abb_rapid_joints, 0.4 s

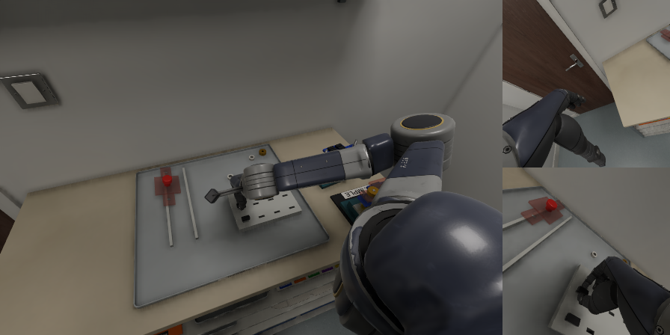R joints 63 86 -113 114 37 -62 85, 467 -258 48, 0 1 -100, 97 -26 0, 2, tips 15 34 124, 16 59 125, 6 44 74, -10 40 66, -21 39 59. L joints 94 89 -44 98 93 -99 4, 368 451 346, 0 0 -100, -100 0 0, 96, tips 15 12 123, 21 -106 124, 4 -106 125, -13 -107 122, -28 -104 102. Torso joints 601. Base. Head -34 44. Camera 100 -46 606, 59 -41 -70, -57 -83 0
T_ROB_R: MoveAbsJ [63.5,85.8,-112.5,114.0,37.1,-62.0,84.7], vmax, fine, tool0;
T_ROB_R: g_MoveTo 1.9;
T_ROB_R: Set_thumb [15.4,34.4,124.2];
T_ROB_R: Set_index [15.7,59.1,125.4];
T_ROB_R: Set_middle [6.3,43.5,74.2];
T_ROB_R: Set_ring [-9.7,40.3,65.8];
T_ROB_R: Set_little [-21.5,38.8,59.4];
T_ROB_L: MoveAbsJ [94.0,88.7,-43.8,97.9,92.7,-99.1,4.3], vmax, fine, tool0;
T_ROB_L: g_MoveTo 96.0;
T_ROB_L: Set_thumb [15.1,12.0,123.1];
T_ROB_L: Set_index [21.1,-105.7,124.2];
T_ROB_L: Set_middle [4.0,-106.2,125.3];
T_ROB_L: Set_ring [-12.5,-106.9,121.5];
T_ROB_L: Set_little [-28.1,-104.4,102.2];
Set_torso [601.0];
Set_base [0.0,0.0,0.0];
Set_head [-34.4,44.0];

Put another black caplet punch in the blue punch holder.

T_ROB_R: MoveAbsJ [63.6,89.8,-109.9,115.5,42.0,-62.2,83.4], vmax, fine, tool0;
T_ROB_R: g_MoveTo 0.0;
T_ROB_R: Set_thumb [15.6,42.7,121.5];
T_ROB_R: Set_index [16.7,51.3,122.8];
T_ROB_R: Set_middle [6.3,43.5,71.2];
T_ROB_R: Set_ring [-9.7,40.3,63.8];
T_ROB_R: Set_little [-21.5,39.9,57.4];
T_ROB_L: MoveAbsJ [93.9,88.8,-43.7,97.8,92.8,-99.2,4.3], vmax, fine, tool0;
Set_base [-0.1,-0.1,0.0];
